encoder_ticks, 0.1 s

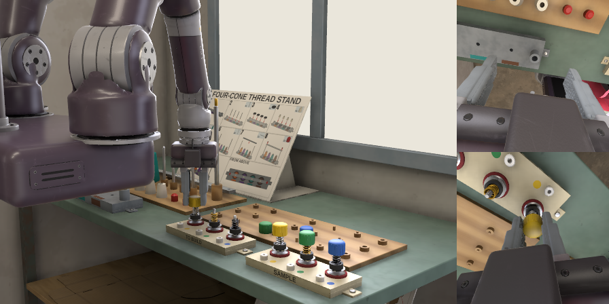R joints -36 33 35 89 1 24 168, 373 39 71, -1 0 -100, -73 68 1, 26. L joints 20 15 27 103 0 35 -20, 396 311 190, 0 0 -100, 0 -100 0, 94. Torso joints 747. Base. Camera -360 -944 385, 63 75 -17, 76 -65 -1
1640,2427,2443,3057,2055,2317,3961,26,2275,2219,2360,3220,2048,2442,1821,94,747,0,0,2048

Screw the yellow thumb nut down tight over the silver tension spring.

1641,2425,2444,3058,2053,2317,3890,0,2275,2218,2360,3221,2048,2442,1822,94,747,0,0,2048
